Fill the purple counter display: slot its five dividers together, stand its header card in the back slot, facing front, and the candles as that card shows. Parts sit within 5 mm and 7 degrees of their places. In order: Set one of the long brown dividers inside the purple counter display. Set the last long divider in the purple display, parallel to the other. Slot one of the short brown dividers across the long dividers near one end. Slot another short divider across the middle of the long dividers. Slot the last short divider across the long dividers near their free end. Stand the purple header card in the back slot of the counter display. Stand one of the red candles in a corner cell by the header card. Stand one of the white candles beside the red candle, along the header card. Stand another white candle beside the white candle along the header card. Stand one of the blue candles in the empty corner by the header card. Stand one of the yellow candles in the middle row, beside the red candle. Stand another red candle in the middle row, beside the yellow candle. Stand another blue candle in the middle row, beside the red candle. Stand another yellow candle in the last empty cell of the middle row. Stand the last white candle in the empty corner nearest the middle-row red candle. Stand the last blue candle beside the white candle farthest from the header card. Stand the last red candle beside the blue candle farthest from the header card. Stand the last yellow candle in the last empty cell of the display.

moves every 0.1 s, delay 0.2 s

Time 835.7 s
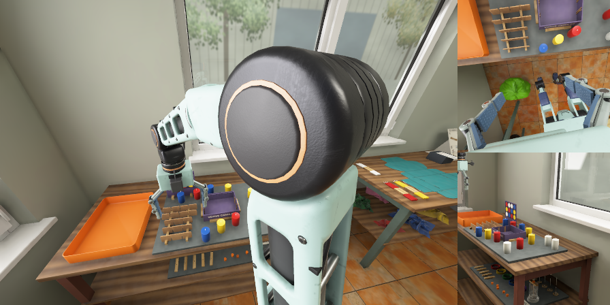C528 R460606344500600500595500532138e511508278 E481528

hold
B505498497
B516494489
B531489479
B543485470
B549482466
B548482467
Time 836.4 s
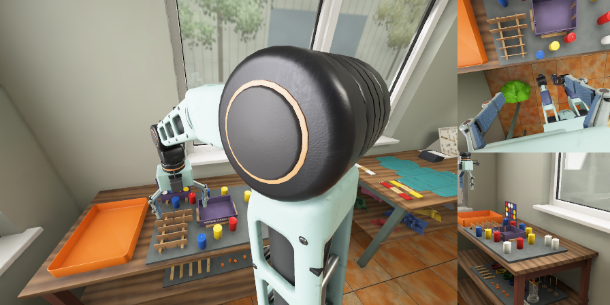C528 R460605344500600501595499532138e511508278 E481528

B543485470
B531489478
B516494489
hold
hold
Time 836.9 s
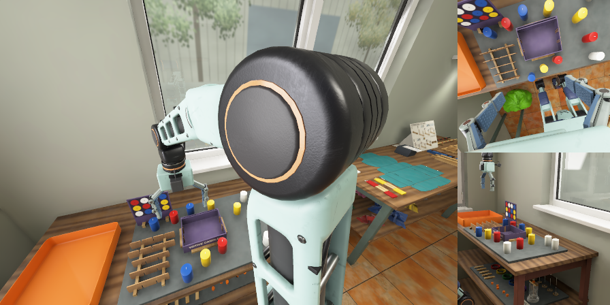C528 R460606343500600500595500532138e511508276 E481528

hold
hold
hold
hold
E508510
E528535
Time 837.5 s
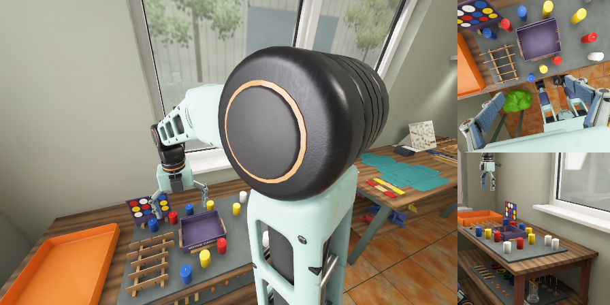C528 R460606344500600500595500532138e511508278 E481528

E552565
E567584
E564580
E544555
hold
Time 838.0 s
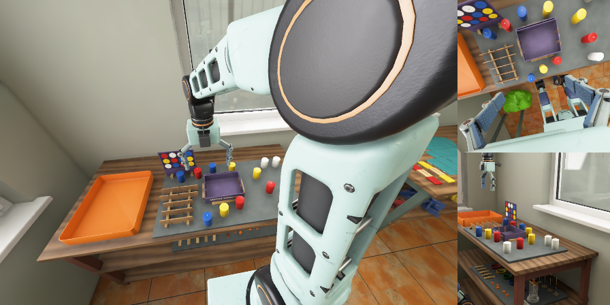C546 R490599352500600500600500508138e523501276 E495546

hold
hold
hold
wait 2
R488513510500512500460
R476526520500525500460
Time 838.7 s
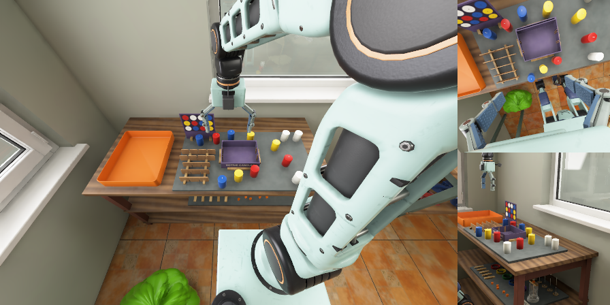C552 R499597354500600500600500500138e527499275 E500552

R469535526500531500460
R468535526500532500460
R467536527500533500460
R467536528501533500460
R467535527501534501460
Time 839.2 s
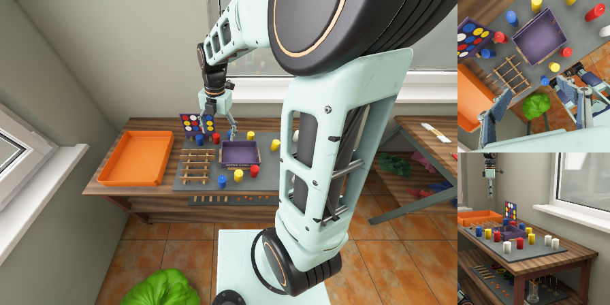C552 R485612366501600499588499452095e516507296 E500552

R467535527501534501460
R467536528501533500460
R467536528502534500500
R468536527502533501500
R471535525501530501500
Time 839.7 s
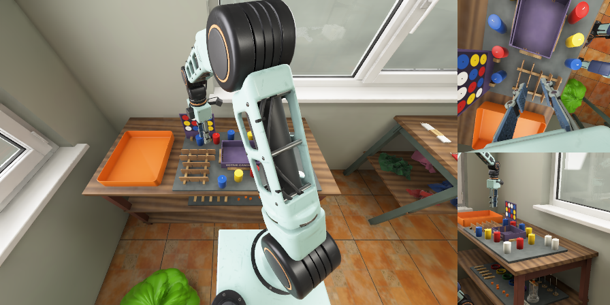C552 R467632381501600499542498409022e500524313 E500552

R478535520501523501500
R486532512501514500500
R494529506501508501500
R497526503501503501500
R499516501
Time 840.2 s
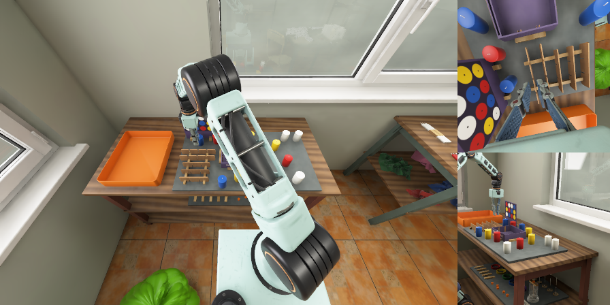C552 R456649390501600499502499400018e490538321 E500552

hold
R500500500
hold
hold
R501512499
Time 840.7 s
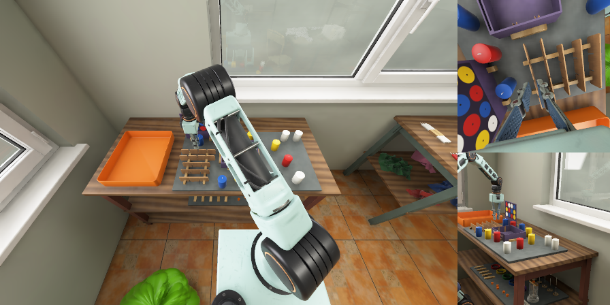C552 R455657391500600500499500400018e488542323 E500552

R501525498501499500500
R500531499
R499526500500500500481
R500517500
R500508500
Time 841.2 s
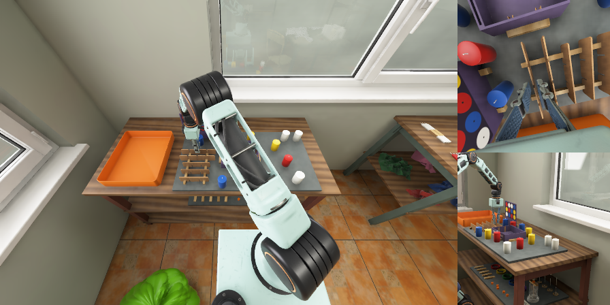C552 R455668391500600500500500400015e487548326 E500552

R500502500
hold
hold
R501483500
R503465500
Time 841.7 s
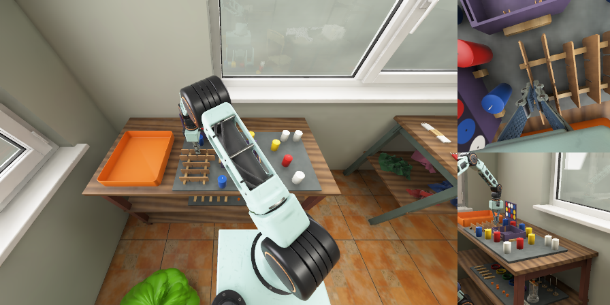C552 R455670391500600500500500400002e486549326 E500552

R511456500
R523460501
R537472502
R548486502
R552496502
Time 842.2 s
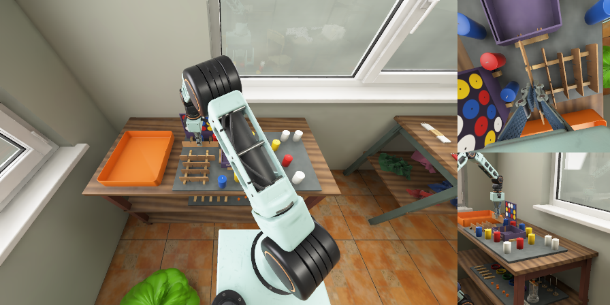C552 R465651391500600501500501400002e494535321 E500552

R552500502
R553500502
R553500501
R552500502
R551500502
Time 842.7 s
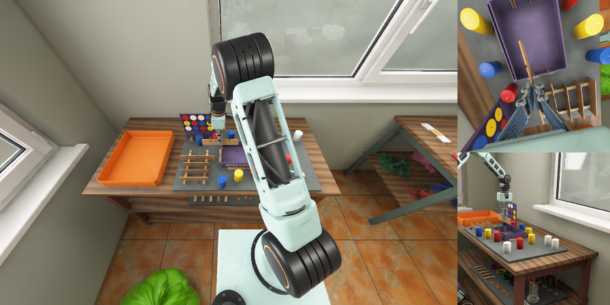C552 R494650392499600500500500400002e507528322 E500552

R546501502
R537504501
R521510500
R508513500
R501510500500500499500
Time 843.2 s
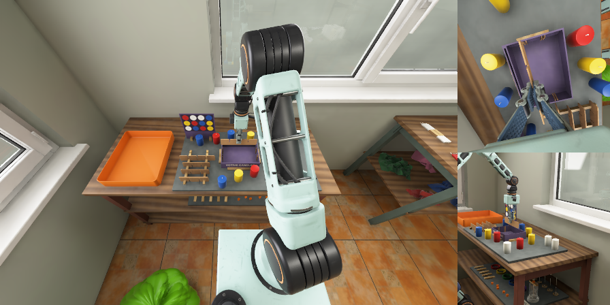C552 R515652392499600500500500400002e517527324 E500552

R500504500
hold
hold
hold
R500505499
R499510498
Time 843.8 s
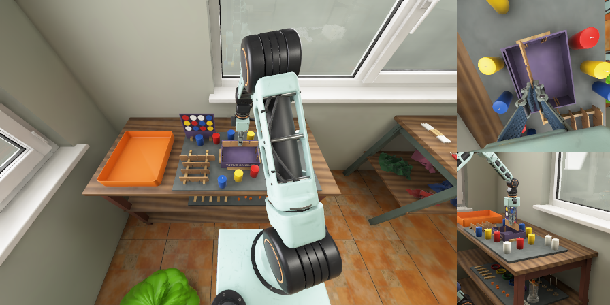C552 R516654392500600500500500400002e517528325 E500552

R499513498
R500514499
R500518499
R500522500
R500522500
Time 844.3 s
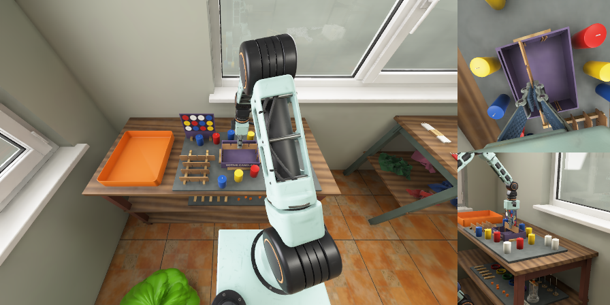C552 R515662391500600500500500400002e516532327 E500552

R500518500
R500510500
hold
hold
R500503500500500500512
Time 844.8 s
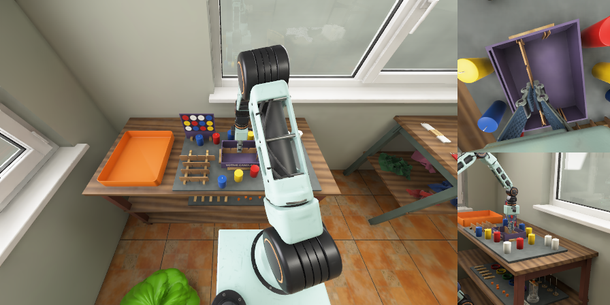C552 R515669392500600500500500400002e516536331 E500552

hold
hold
hold
R500489500
R500472500e505484489
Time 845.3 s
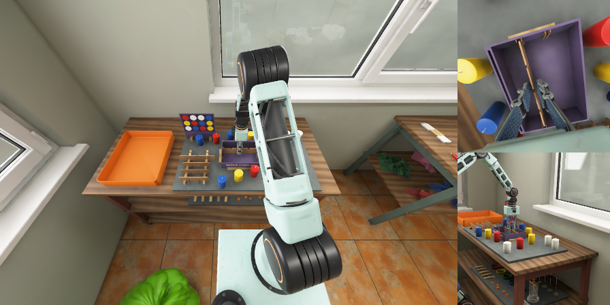C552 R515670391500600500500500400018e516536331 E500552

R494461497
R484461492
R470472488
R459489485
R451500484
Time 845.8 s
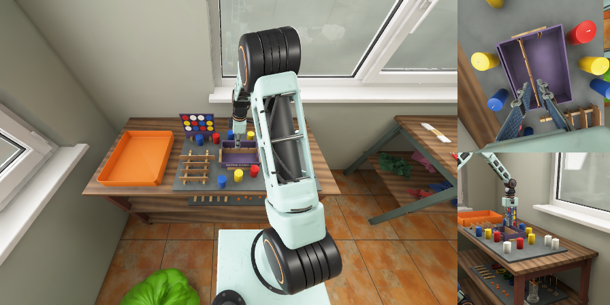C552 R508653389500600501500501400018e514526322 E500552

R447503488
R447503491
R446503493
R448503494
R447503493
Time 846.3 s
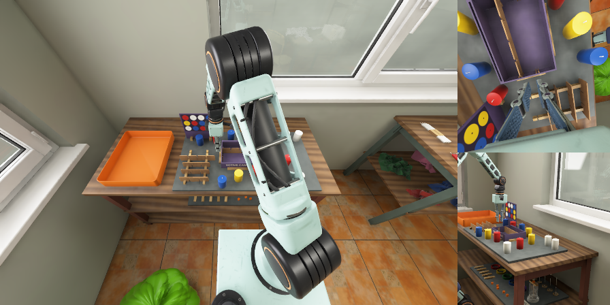C552 R483653383500600500500500400018e503527318 E500552

R451504494
R458505494
R473508497
R487513499
R497513500
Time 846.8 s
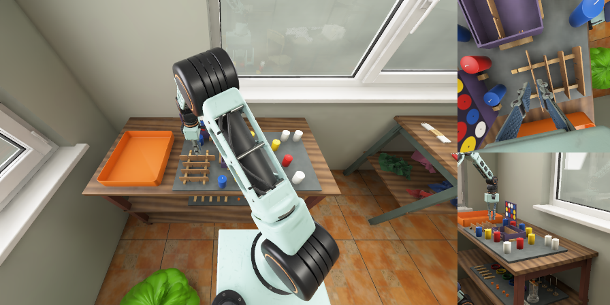C552 R457655380501600500500500400018e489533316 E500552

R499507500
R500502500
hold
hold
hold
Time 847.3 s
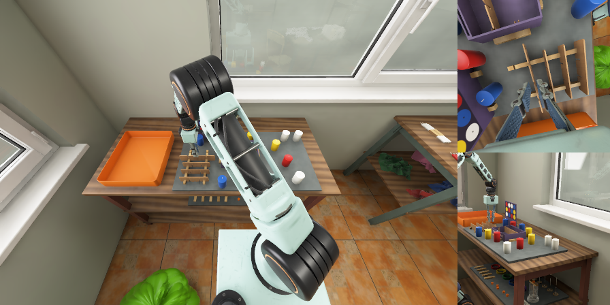C552 R455660380500600500500500400018e487536317 E500552

R500509500
R500518499
R500523499
R500521500500500500482
R500513500
R500506500
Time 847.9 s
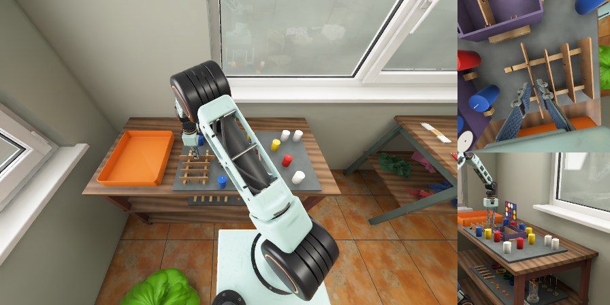C552 R455667379500600500500500400018e485541320 E500552

R500502500
hold
hold
hold
hold
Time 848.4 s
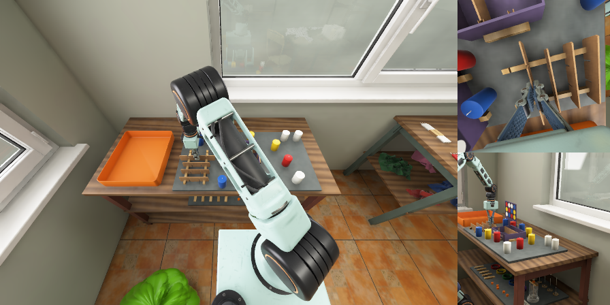C552 R455670380500600500500500400002e485542320 E500552

R500484500
R503466500
R513458500
R526464500
R540477500e526476496
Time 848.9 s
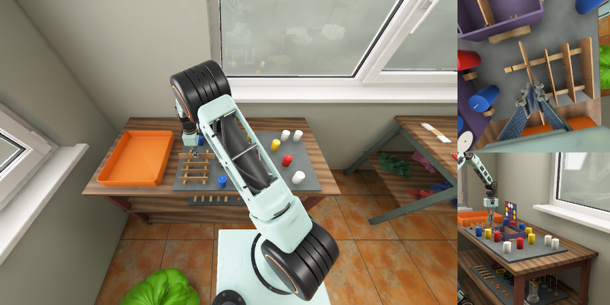C552 R456660380500600500500500400002e488535317 E500552

R549489500e528481500
R551497500
R551498500
R551498500
R552498500
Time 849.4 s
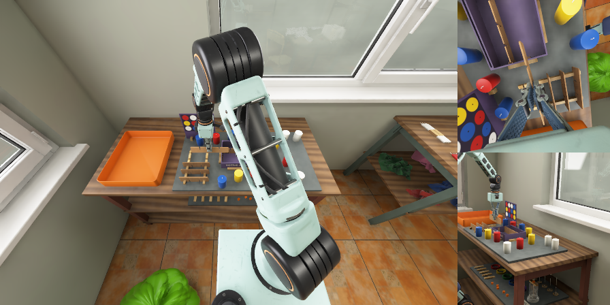C552 R480652379500600500500500400002e502524315 E500552

R552498500
R549498500
R543499500
R535502500
R521509500
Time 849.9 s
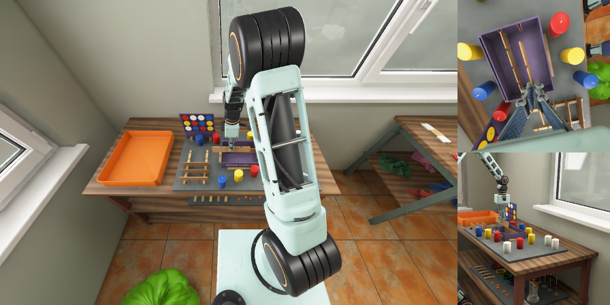C552 R506650379500600500500500400002e513520315 E500552

R508514500
R501510500
R500504500
hold
hold
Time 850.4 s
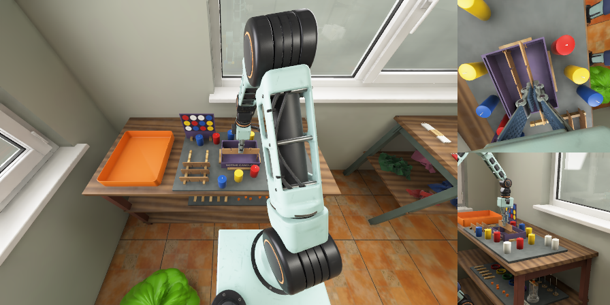C552 R516655379500600500500500400002e517522318 E500552

hold
R499504500
R499508500
R500511500
R500513500
R500519500
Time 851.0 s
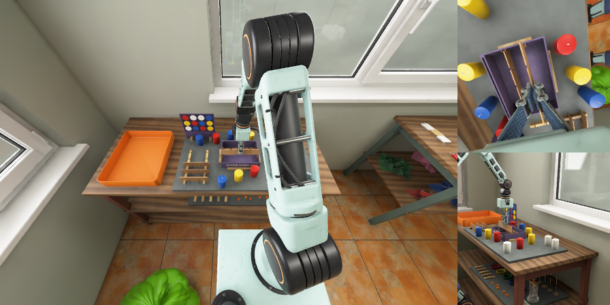C552 R515657379500600500500500400002e517522319 E500552

R500522500
R500522500
R500518500
R500511500
hold
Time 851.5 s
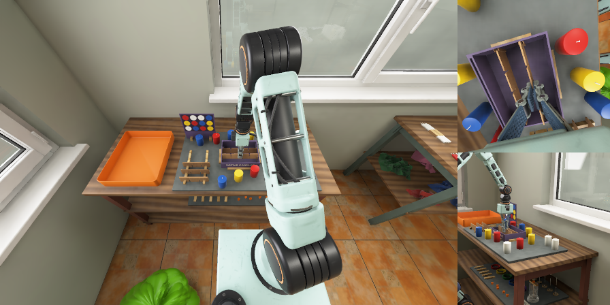C552 R515668379500600500500500400002e516529325 E500552

hold
R500502499500500500512
hold
hold
hold
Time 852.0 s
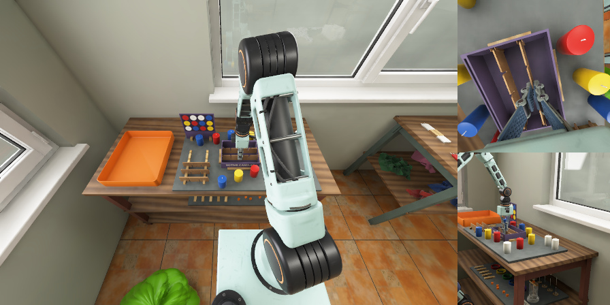C552 R515669379500600500500500400006e516529325 E500552

R500490500
R499473500
R491463499
R478462497
R465473494
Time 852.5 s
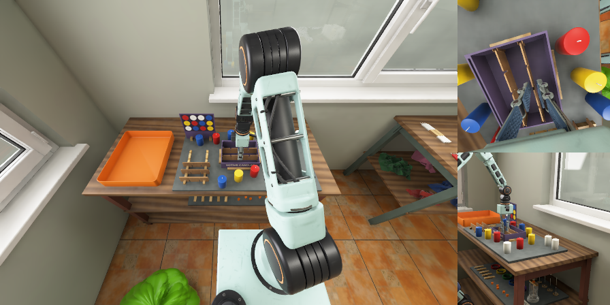C552 R515664378500600500500500400018e516526322 E500552

R454488491e482495488
R449499490
R449503491
R449503491
R448503490
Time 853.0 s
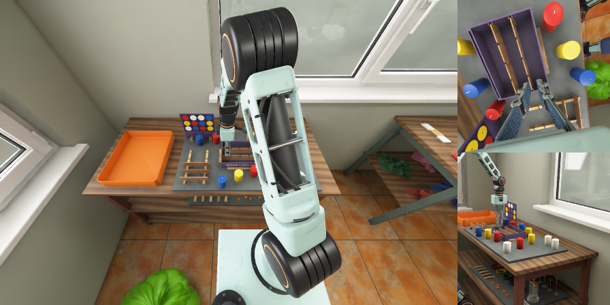C552 R495653375500600500500500400018e508521314 E500552

R450502491
R450503491
R453503491
R462505492
R475508496
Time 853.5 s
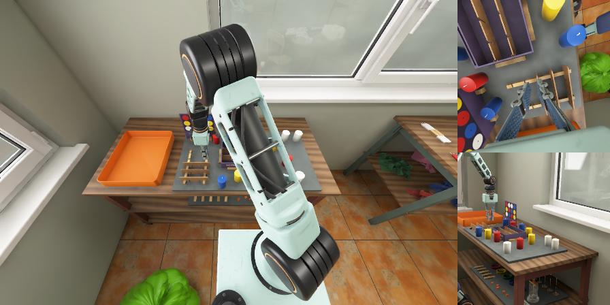C552 R465654370501600500500500400018e491526310 E500552

R488514498
R497513500
R500507500
hold
R500500500
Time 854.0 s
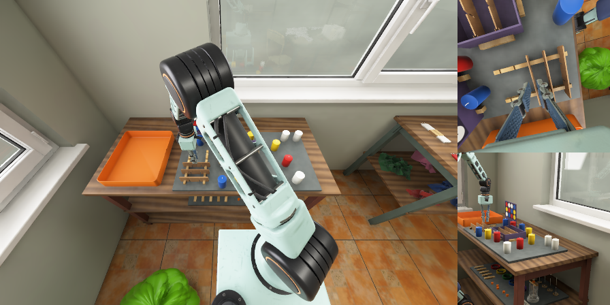C552 R455660368501600500500500400018e486531311 E500552

hold
hold
R500509500
R500518500
R500523500
R499520500500500500482
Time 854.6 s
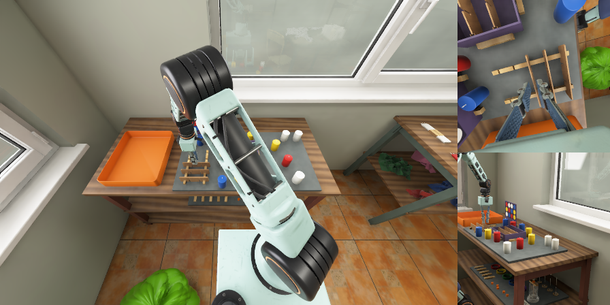C552 R455664368500600500500500400018e485533313 E500552

R500514500
R500507500
hold
hold
hold
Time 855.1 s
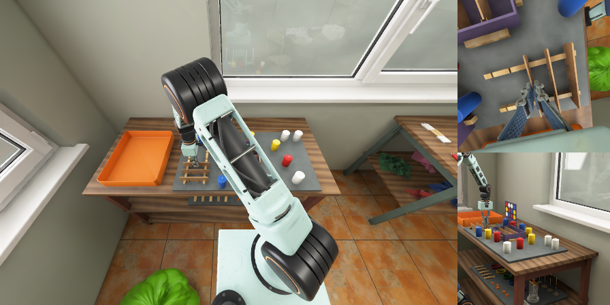C552 R455670368500600500500500400002e484537315 E500552

hold
hold
hold
R499500500
hold
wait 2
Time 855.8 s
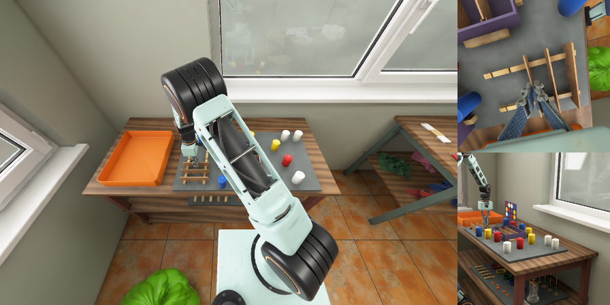C552 R455670368500600500500500400002e484537315 E500552

R500483500
R500465500
R501453499
R504455500500497500500
R515466501500486500500
R528482502499476500500
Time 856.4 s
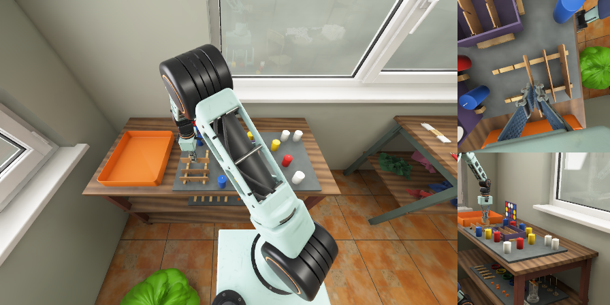C552 R455655368500600501501501400002e489526308 E500552

R534494505499470500500
R533501508499469500500
R532503510500470499500
R532502513500470499500
R531502514500469500500e526501514
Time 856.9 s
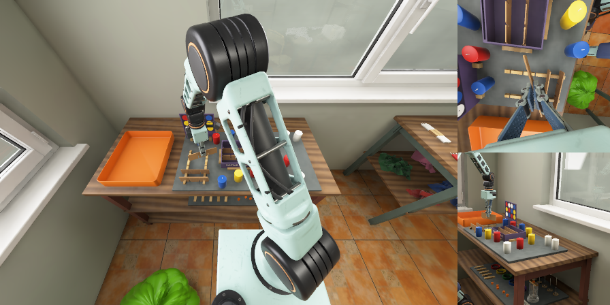C552 R469648370500600500542500409002e499521310 E500552

R532503515500468500500
R532503515500470500500
R531502515500469500500
R531502515500469500500
R531502514500470500500
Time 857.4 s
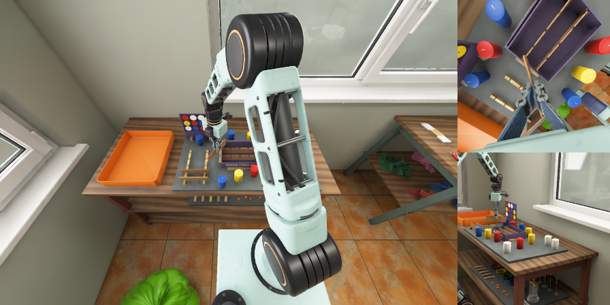C552 R486649377500600500585500447002e513521317 E500552

R526503512500475500500
R520505510500479500500
R511510506500487500500
R505514502
R501510501500499499500
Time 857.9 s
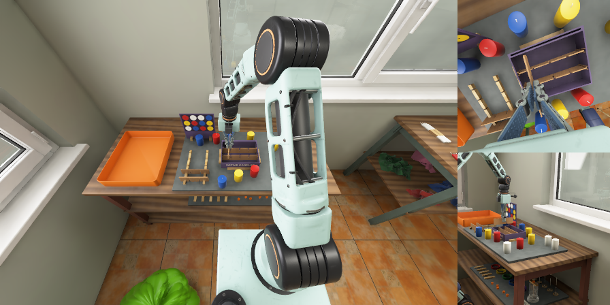C552 R502651385500600500600500498002e525525323 E500552

R500504500
R500500500
hold
hold
R501505500
